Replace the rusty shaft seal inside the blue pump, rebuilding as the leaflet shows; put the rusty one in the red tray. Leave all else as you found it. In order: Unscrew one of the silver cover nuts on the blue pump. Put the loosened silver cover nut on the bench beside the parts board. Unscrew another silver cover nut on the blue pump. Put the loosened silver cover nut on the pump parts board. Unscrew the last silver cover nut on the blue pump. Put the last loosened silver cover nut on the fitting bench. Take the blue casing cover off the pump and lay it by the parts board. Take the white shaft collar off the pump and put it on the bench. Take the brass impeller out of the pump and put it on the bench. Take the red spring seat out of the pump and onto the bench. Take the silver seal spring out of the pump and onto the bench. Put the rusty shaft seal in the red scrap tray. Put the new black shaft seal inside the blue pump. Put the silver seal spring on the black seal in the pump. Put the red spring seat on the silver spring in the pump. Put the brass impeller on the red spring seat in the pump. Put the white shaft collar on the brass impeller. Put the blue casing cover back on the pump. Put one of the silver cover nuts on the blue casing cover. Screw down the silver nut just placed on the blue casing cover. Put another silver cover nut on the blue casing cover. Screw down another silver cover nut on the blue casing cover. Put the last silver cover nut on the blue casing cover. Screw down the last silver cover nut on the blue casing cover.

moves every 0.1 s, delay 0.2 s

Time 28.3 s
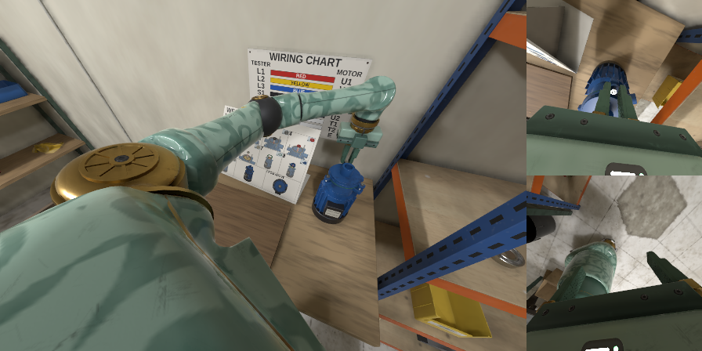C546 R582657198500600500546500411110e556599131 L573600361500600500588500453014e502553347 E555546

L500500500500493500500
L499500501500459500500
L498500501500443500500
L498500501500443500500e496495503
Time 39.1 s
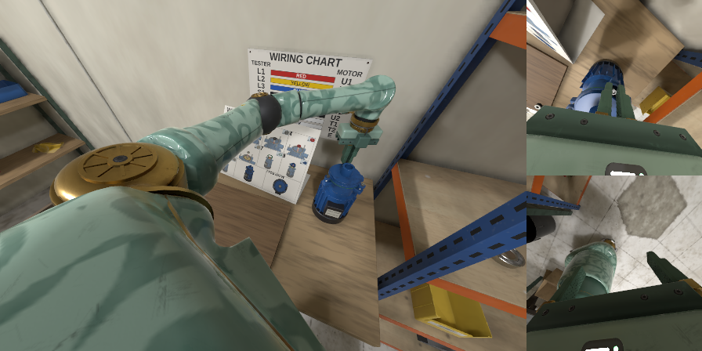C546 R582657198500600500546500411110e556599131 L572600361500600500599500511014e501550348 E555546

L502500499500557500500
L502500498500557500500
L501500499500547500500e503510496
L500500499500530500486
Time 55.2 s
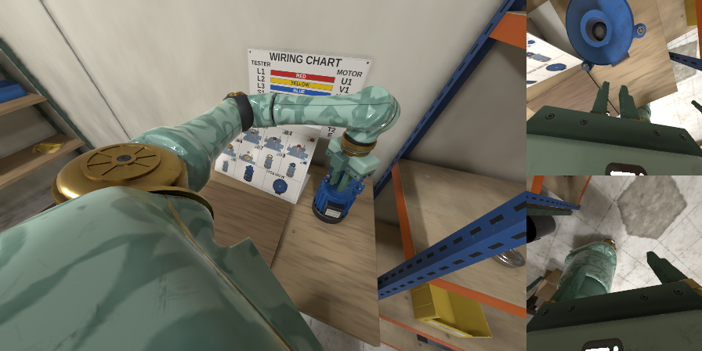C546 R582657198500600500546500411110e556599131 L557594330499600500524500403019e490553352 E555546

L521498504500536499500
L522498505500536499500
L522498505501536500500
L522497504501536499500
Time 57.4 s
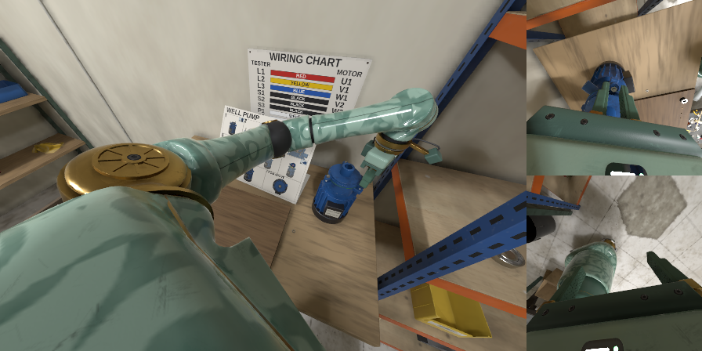C546 R582657198500600500546500411110e556599131 L577600334500600500424500435019e508565340 E555546

L500500499500500500481
hold
hold
hold
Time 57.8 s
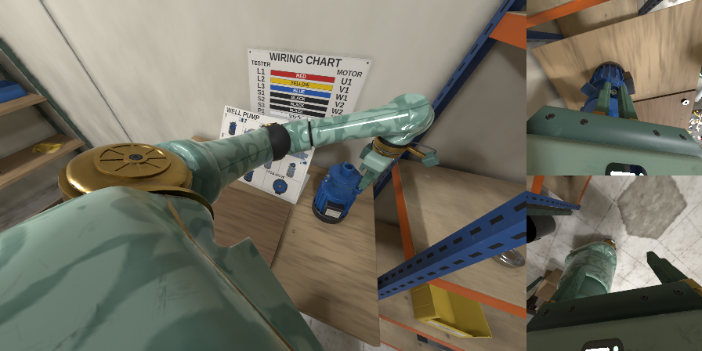C546 R582657198500600500546500411110e556599131 L577601334500600499424500435009e508566340 E555546

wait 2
L500500501501482500500
L501500501501465500500
L501500501500463500500
L500499501500475500515
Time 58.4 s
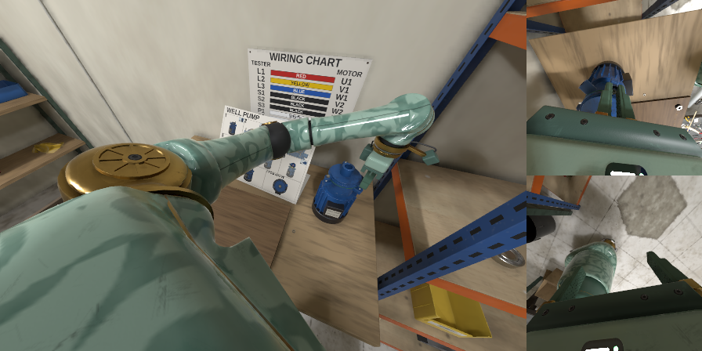C546 R582657198500600500546500411110e556599131 L577601334500600500443500418009e508564341 E555546

L499500500500508500505
L499500499500541500500
L498500498499557500500e502514493
L498499498499558500500
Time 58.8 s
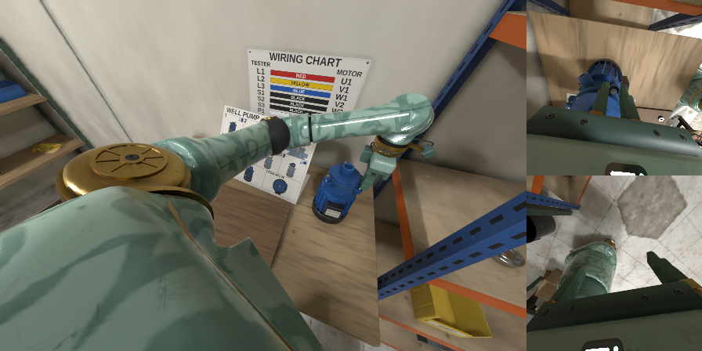C546 R582657198500600500546500411110e556599131 L577600334500600500429500430014e508563341 E555546

L498500499500547499500e500505498
L499500499501529499486
L500499500501493500500
L501499500500459501500
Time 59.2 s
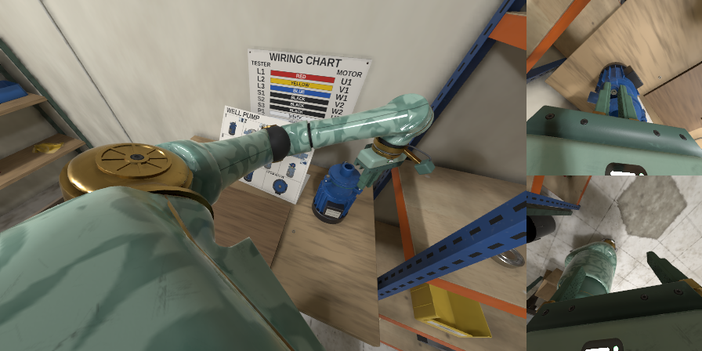C546 R582657198500600500546500411110e556599131 L577601334500600500402500478009e508567340 E555546

L502499501500443500500
L502499501500442500500e499489505
L501499502500453500500
L500499501500471500514
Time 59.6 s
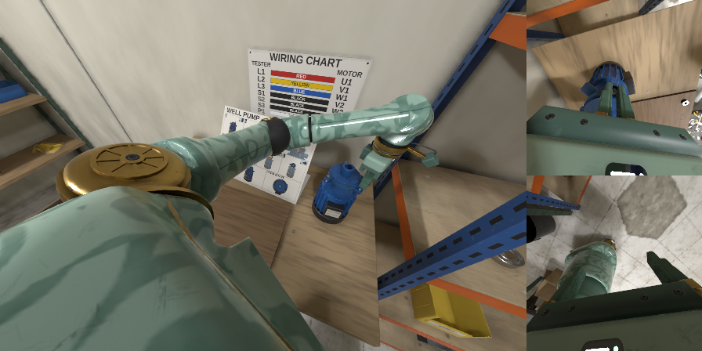C546 R582657198500600500546500411110e556599131 L577601334500600500440500420009e507562342 E555546

L500499500500507500505
L499499499500541500500
L498500498500557500500
L498500498500558500500e502515493
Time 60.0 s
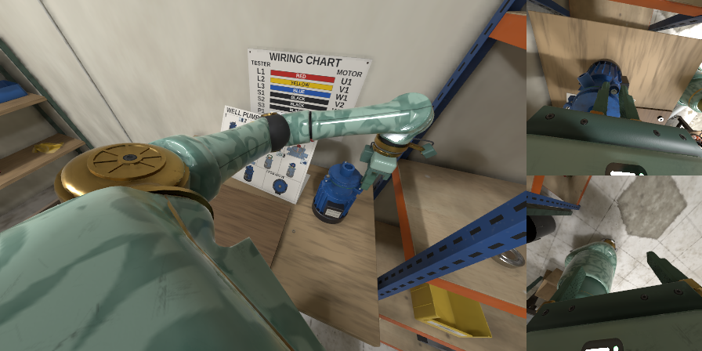C546 R582657198500600500546500411110e556599131 L577600334500600500437500422014e507561342 E555546

L498500499500547500500
L499500499500529500486
L500500500500493500500
L501500500500459500500
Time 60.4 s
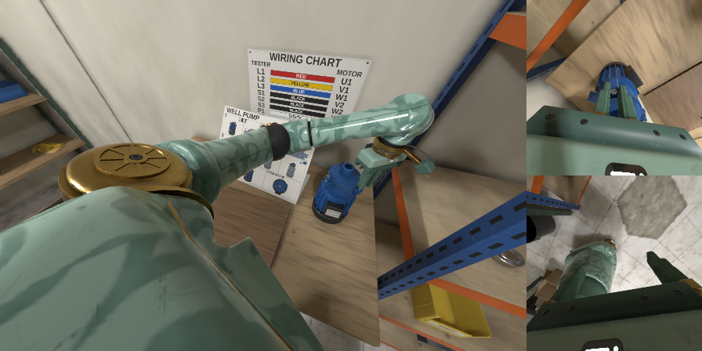C546 R582657198500600500546500411110e556599131 L577600334500600500402500479009e508566340 E555546

L502500501500443500500e499489505
L501500501500442500500
L501500501500453500500
L501500501500471501515
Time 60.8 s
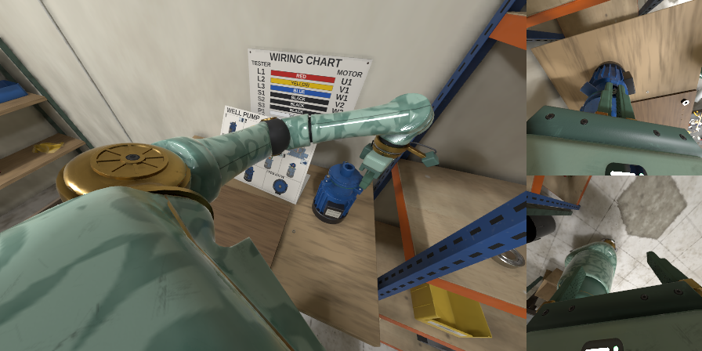C546 R582657198500600500546500411110e556599131 L577600334500600500440500420009e507561342 E555546

L500500500500507500505
L499500498500541500500e501511496
L498499498500558500500
L498499498500558500500
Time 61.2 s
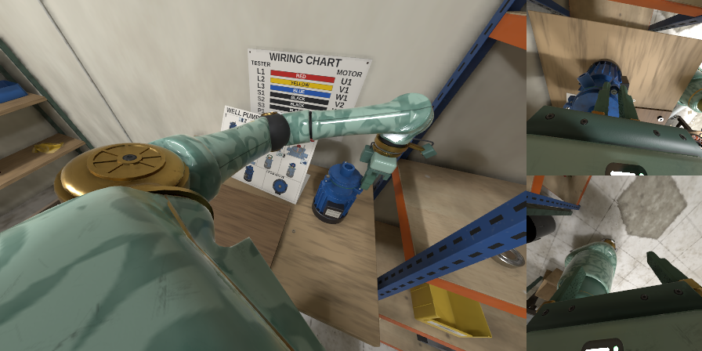C546 R582657198500600500546500411110e556599131 L577600334500600500429500430014e507562342 E555546

L498500499500546499500
L499500500500529500486
L500499500500493500500e501500499
L501499501500459500500
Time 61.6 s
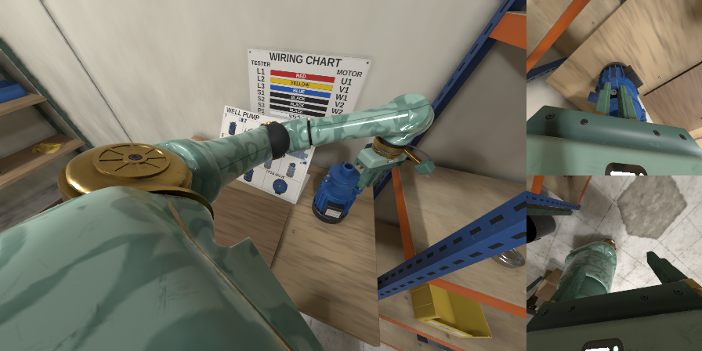C546 R582657198500600500546500411110e556599131 L577601334500600500403500478009e508565341 E555546

L502499501501443500500
L501499502501442500500e499488505
L501499502500453500500
L500499501500471500514
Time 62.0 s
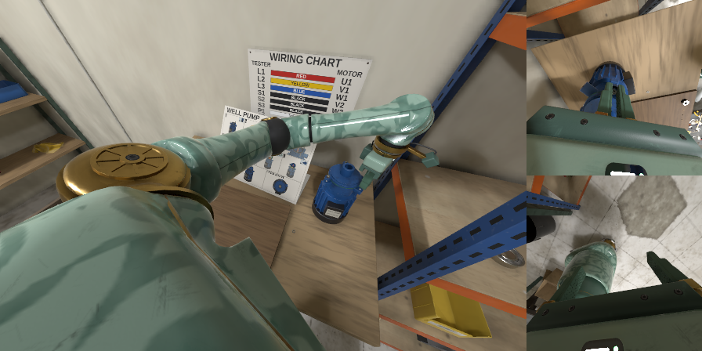C546 R582657198500600500546500411110e556599131 L577601334500600500440500420009e507562342 E555546

L500499500500507500505
L499499499500541500500
L498500498500557500500
L498500498500558500500e502515494
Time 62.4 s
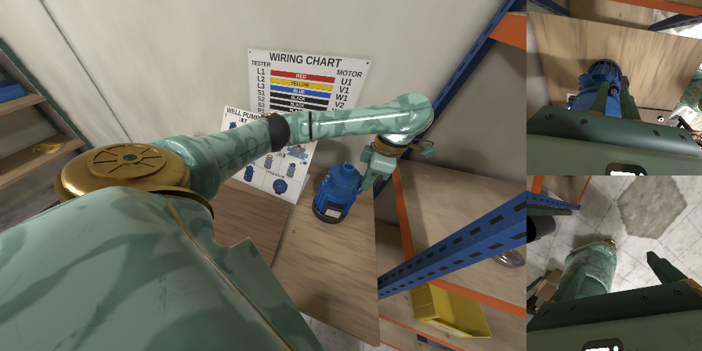C546 R582657198500600500546500411110e556599131 L577600334500600500429500430014e507561342 E555546

L498500498500547500500
L499500499500529500486
L500499500500493500500
L501499501500459500500
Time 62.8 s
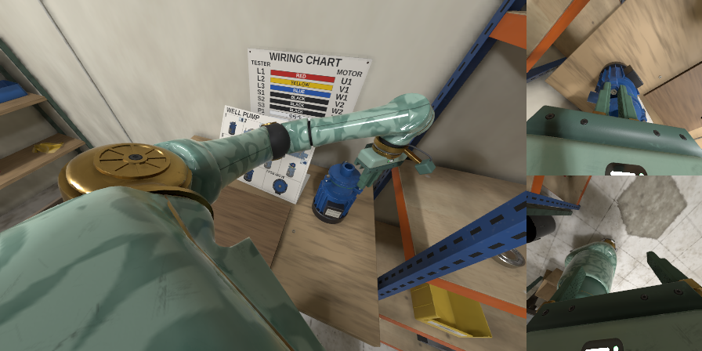C546 R582657198500600500546500411110e556599131 L577600334500600500403500478009e508566340 E555546

L501499501500443500500e499488505
L501499502500442500500
L501499502500452501500
L500499501500471501515
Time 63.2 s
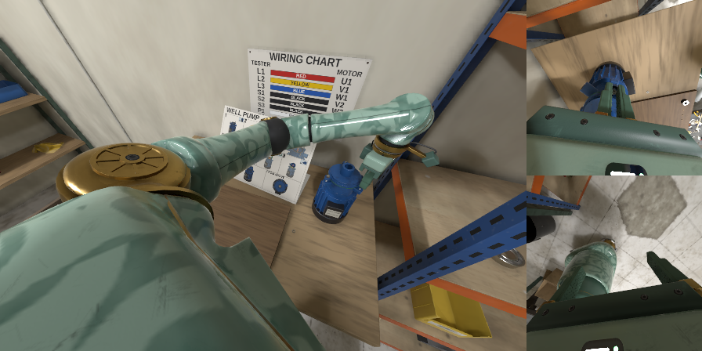C546 R582657198500600500546500411110e556599131 L577600334500600500447500415009e507561342 E555546

L499499500500507500505
L499499499500541500500e501511496
L498500498500558500500
L498500498500558499500
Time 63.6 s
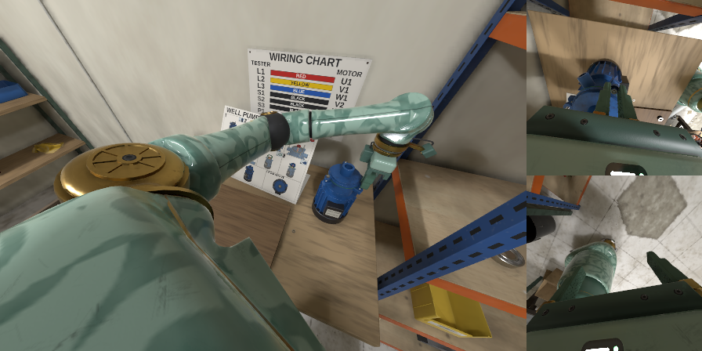C546 R582657198500600500546500411110e556599131 L577600334500600500437500422014e507561342 E555546

L498500499500547499500
L499500499500529500486
L500499500500493500500e501500499
L501499500501458500500
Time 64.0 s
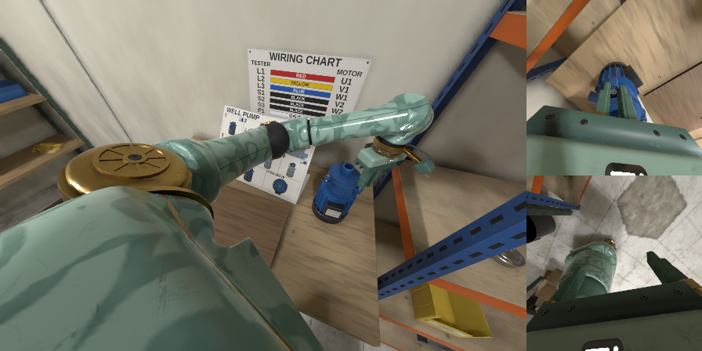C546 R582657198500600500546500411110e556599131 L577600334500600500402500479009e507565341 E555546

L502499501501443501500
L502499501500443501500
L501499501500453500500e499492503
L501499501500471500514
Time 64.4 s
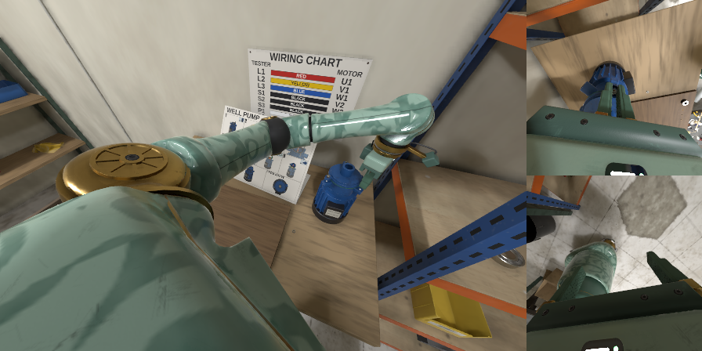C546 R582657198500600500546500411110e556599131 L577600334500600500440500420009e508561343 E555546

L500499500500507500505
L499499498500541499500
L498500498499557499500
L498500499500558500500
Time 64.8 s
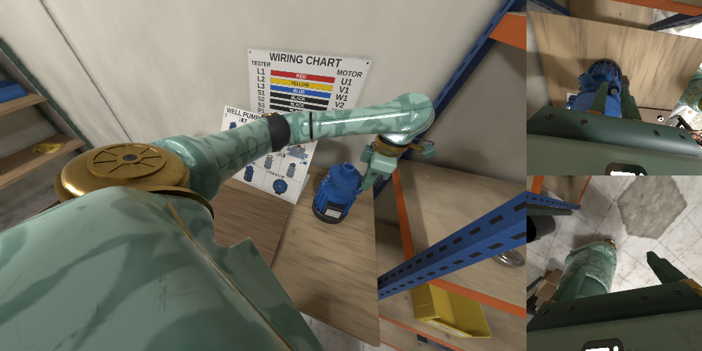C546 R582657198500600500546500411110e556599131 L577600334500600500437500422023e507561342 E555546

L498500499500547500500e502512494
L499500499500529500486
L500500500500493500500
L501500500501459500500
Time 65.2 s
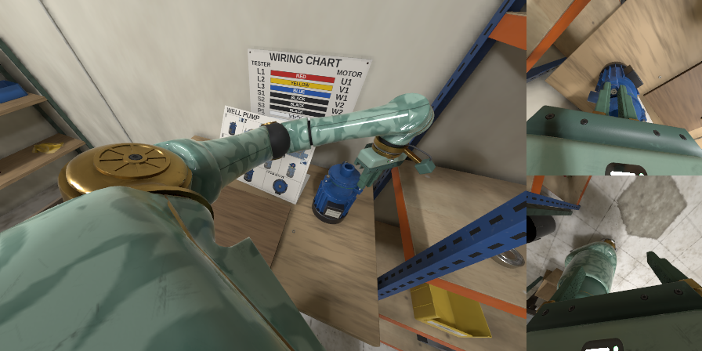C546 R582657198500600500546500411110e556599131 L577601334500600500403500477009e508566340 E555546

L502500501501443500500e499488506
L501500502500442500500
L501500502500453500500
L501500501500467500500
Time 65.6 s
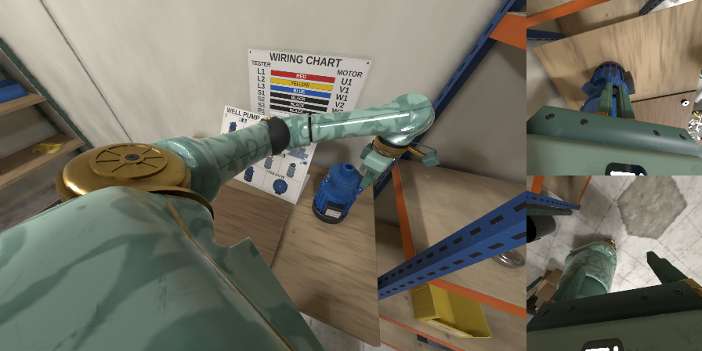C546 R582657198500600500546500411110e556599131 L577600334500600500440500420009e507561343 E555546

L500500501500483500500
hold
hold
L500500500500500500500
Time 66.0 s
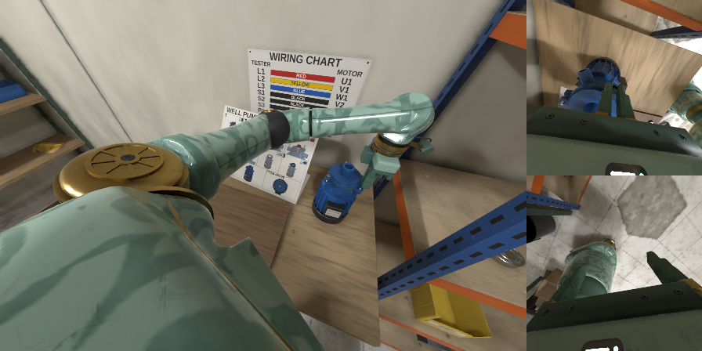C546 R582657198500600500546500411110e556599131 L577600335500600500468500405009e507559343 E555546

hold
L500500500500504500515
L500500499500525500505
L499500498499547500500e502513495
L498499498500558500500
L498500498500557500500
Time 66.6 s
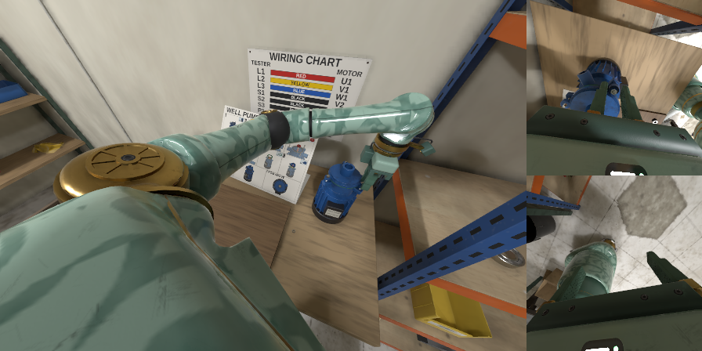C546 R582657198500600500546500411110e556599131 L577600334500600500437500423014e507561342 E555546

L498500499500546500500
L498500499500529500486
L500499500500493500500e500501499
L501499500500459500500
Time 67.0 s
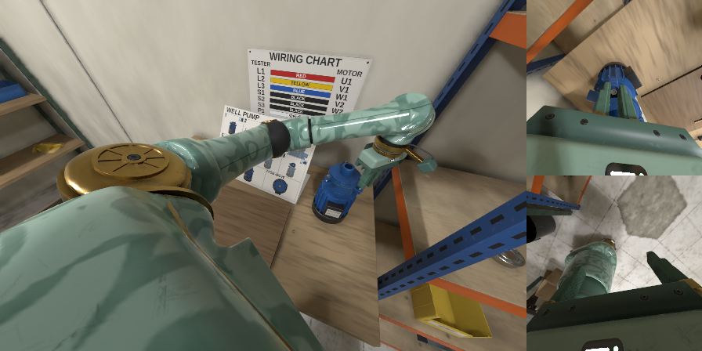C546 R582657198500600500546500411110e556599131 L577600334500600500402500478009e507565341 E555546

L502499501500443500500
L501499501500442500500
L501500501501453500500e499491503
L500500501500471500514
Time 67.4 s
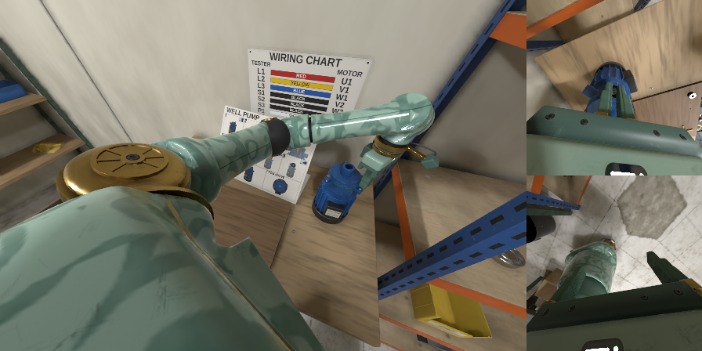C546 R582657198500600500546500411110e556599131 L577600334500600500440500420009e507560343 E555546

L500499500500507500505
L499499499500541500500
L498500498500557500500e502514495
L498500498500558500500
